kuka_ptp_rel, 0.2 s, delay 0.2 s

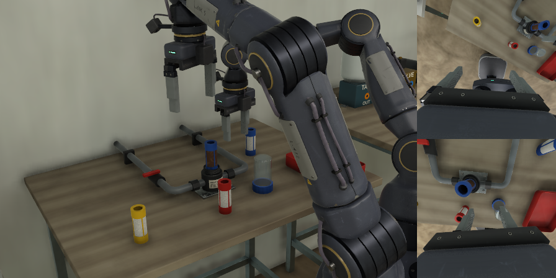R joints 3 38 30 75 -36 82 -137, 531 -141 175, -1 0 -100, -21 -98 0, 58. L joints -24 22 4 61 -20 106 24, 452 138 367, 0 0 -100, 0 -100 0, 110. Torso joints 464. Base. Camera -128 861 663, 55 -74 -39, -81 -59 -4

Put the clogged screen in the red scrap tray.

R: PTP_REL {A1 -1.47, A2 3.57, A3 -0.68, A4 -3.94, A5 -1.02, A6 -0.06, A7 -0.23}
L: PTP_REL {A1 -0.04, A2 -0.05, A3 0.01, A4 0.05, A5 -0.01, A6 0.00, A7 0.05}
